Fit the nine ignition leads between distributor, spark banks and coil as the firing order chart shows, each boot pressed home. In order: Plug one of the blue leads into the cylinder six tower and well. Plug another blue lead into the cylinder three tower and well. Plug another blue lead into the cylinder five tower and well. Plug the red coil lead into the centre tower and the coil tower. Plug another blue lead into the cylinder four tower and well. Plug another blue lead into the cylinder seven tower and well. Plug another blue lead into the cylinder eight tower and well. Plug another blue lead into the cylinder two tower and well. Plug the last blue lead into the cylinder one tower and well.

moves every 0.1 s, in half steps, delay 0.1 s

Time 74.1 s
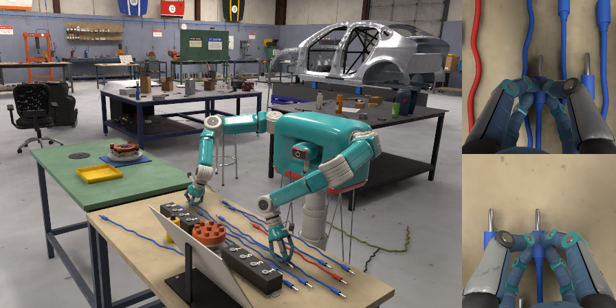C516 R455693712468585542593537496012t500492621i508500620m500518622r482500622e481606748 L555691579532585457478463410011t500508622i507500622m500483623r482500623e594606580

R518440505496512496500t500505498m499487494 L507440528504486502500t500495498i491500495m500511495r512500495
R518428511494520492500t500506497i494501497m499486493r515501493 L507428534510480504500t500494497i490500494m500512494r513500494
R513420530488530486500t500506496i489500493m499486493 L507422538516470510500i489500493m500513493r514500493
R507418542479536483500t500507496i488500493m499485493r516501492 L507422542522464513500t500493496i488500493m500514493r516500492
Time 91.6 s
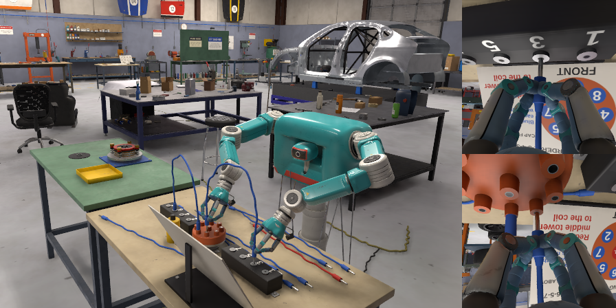C516 R482665600460576449516451414006t500495620i505500620m500515622r484500622e503607698 L526672557439575473578550462007t500505619i506500620m500485622r484500622e624601565

R502502502m498475483r526499483 L502502502m498524484r526502483
Rm498475483r526499483 Lm498524485r526502483
Rm498475483r526499483 Lm497524485r526502483
Rm498475483r526499483 Lm497524485r526502483
R502500502m498475483r526499483 L500500502m497524484r526502483
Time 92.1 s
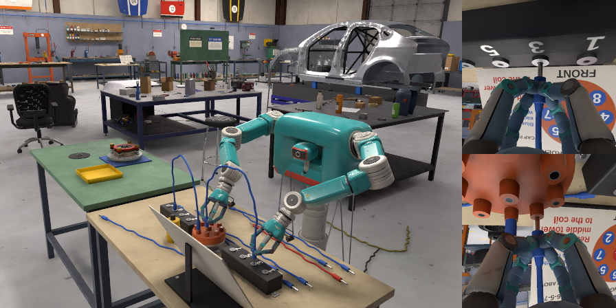C516 R482667600460576449516451414006t500495620i505500620m500515622r484500622e503608698 L526673557439575473578550462007t500505619i506500620m500484622r484500622e624602565

R502508502m498475483r526499483 L502510502m497524484r526502483
R502516502m498475483r526499483 L502516500m497524484r526502483
R502520500t500515489i477500482m498474482r528499482 L502520500t500486490i477500482m497526483r528502481
R500526500t500517487i474500478m498470478r531499478 L502526500502500498500t500484487i474500478m497529479r531502477
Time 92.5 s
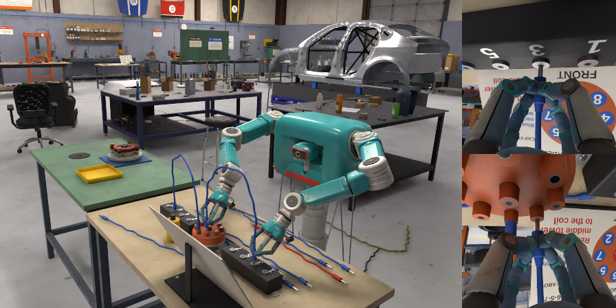C516 R482668600460576449516451415006t500495620i505500620m500515622r483500622e504609698 L526674557439574473578550462007t500505619i505500620m500484622r484500622e624603566

R500528500t500520484i472500474m498468474r533499474 L500526498t500482485i472500474m498532475r534502473
R500530500t500521483i470500472m498466472r535499472 L500530498t500481484i471500472m498533473r535502471
R498536498m498466472r535499472 L500536498i471500473m498533474r535502472
R498538498t500520483i471500473r534500473 L498538498m498533474r535502472
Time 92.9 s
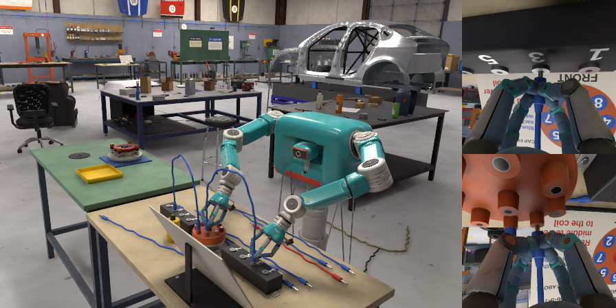C516 R482670600459575448517450415006t500496620i505500620m500515621r484500621e505611698 L525677557438574473577550462006t500504619i505500619m500485621r484500621e623605566

R498526498 Lm497533474r534502473
Lm500533473
Rm500466473
hold
